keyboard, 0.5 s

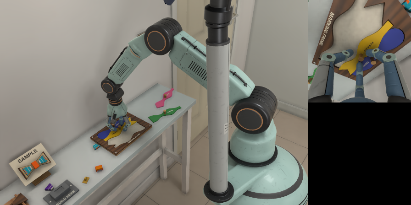R -203 898 1022, 1 100 4, -83 -2 56, 36, tips 0 -26 147, 23 13 147, -23 13 146. Base. Camera 927, -3 60 80, 100 5 0

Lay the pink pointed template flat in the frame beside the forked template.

> d2 r19 w2
